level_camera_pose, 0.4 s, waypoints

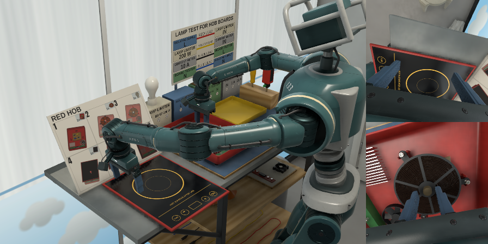R 79 906 1707, 1 100 1, -72 1 70, 36. L -181 864 1236, 12 98 13, -71 0 70, 110. Base. Camera 986, 0 46 89, 100 0 0
R520726677501600501428501570036 L455716559512598513429500570110 B500500500

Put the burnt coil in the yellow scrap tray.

R520730677501600501428500570036
